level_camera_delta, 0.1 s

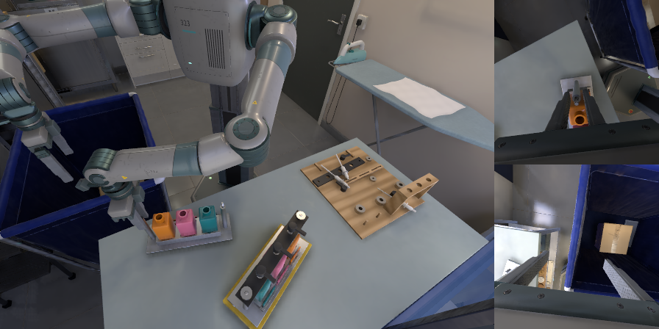R -598 560 505, 0 100 0, -46 0 89, 128. L -326 651 345, 0 100 0, -18 0 98, 29. Base. Camera 789, 1 74 67, 100 -1 0

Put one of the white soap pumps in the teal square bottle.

R500500500500500500500 L499487500500500500500 B500500500
